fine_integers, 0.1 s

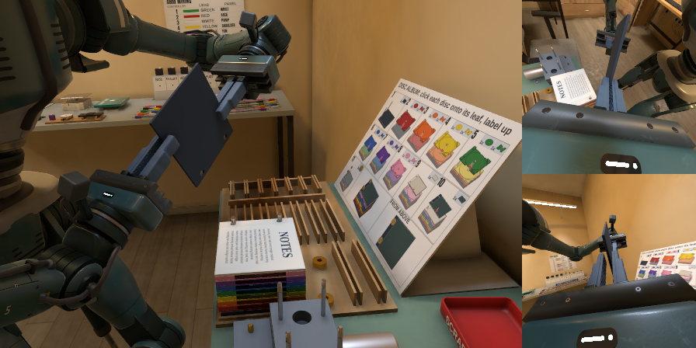R 313 20 254, 21 84 50, 97 -25 1, 12. L 347 148 272, -21 -84 -50, -97 25 -1, 3. Base. Camera 603 -435 421, -28 88 -39, 96 29 -5
31343,1987,25369,-9324,-7394,-16401,1214,34724,14806,27232,13455,-17415,7800,312,0,0,0

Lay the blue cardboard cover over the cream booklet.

31487,2232,25589,-9320,-7401,-16383,18,34724,14797,27253,13448,-17402,7807,9,11,0,-1
